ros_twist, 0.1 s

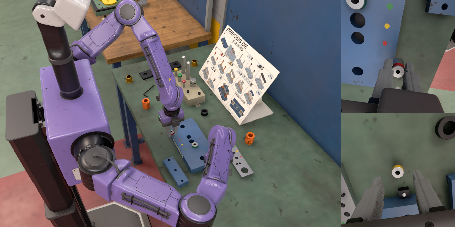R 478 -204 69, 0 0 -100, -100 -5 0, 46. L 390 46 75, 0 0 -100, -100 -5 0, 19. Base. Camera 91 -775 1077, 24 66 -71, 94 -34 -1

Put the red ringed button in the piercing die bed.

right_twist: {linear: {x: 0.000, y: 0.000, z: 0.000}, angular: {x: 0.00, y: 0.00, z: 0.00}}
right_gripper: {position: 0.046}
left_twist: {linear: {x: 0.147, y: -0.045, z: 0.016}, angular: {x: 0.00, y: 0.00, z: 0.00}}
left_gripper: {position: 0.000}
cmd_vel: {linear: {x: 0.000, y: 0.000}, angular: {z: 0.00}}
